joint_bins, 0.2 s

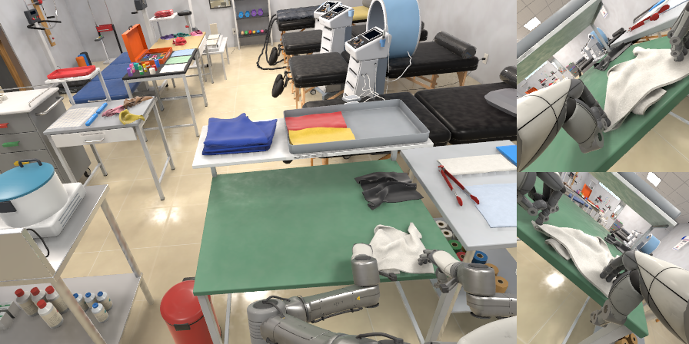R joints 30 44 -67 119 -8 -72 80, 571 -131 6, 26 3 -96, 96 9 26, 70, tips 12 8 134, 25 94 136, 6 95 136, -11 94 131. L joints 43 43 -74 110 0 -60 80, 633 83 17, 26 -7 -96, -93 26 -27, 0, tips 23 -48 87, 20 -43 131, 6 -47 81, -11 -44 72. Torso joints 681. Base. Camera -148 423 1028, 82 0 -57, -7 -99 -10

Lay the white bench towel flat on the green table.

117 128 127 124 98 140 136 168 128 128 128 128 128 128 128 127 128 128 128 128 123 129 129 131 119 129 131 0 128 128 128 127 127 129 128 128 128 128 128 128 128 128 128 128
